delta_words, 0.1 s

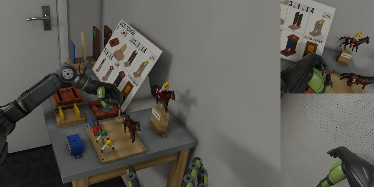R 73 346 334, 8 -14 99, 93 -34 -12, 96, tips 15 -12 123, 21 106 124, 4 106 125, -13 107 122, -28 104 102. L -34 584 862, 58 63 -52, -64 -4 -77, 8, tips 18 -31 107, 18 -63 108, 6 -43 74, -10 -40 66, -21 -39 60. Camera 655, 5 51 86, 100 -10 0

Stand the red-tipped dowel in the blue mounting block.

R right 0 tipaway 0 L right 2 down 2 near 2 open 1t500500500i500500500m500500500r500500499l500500500
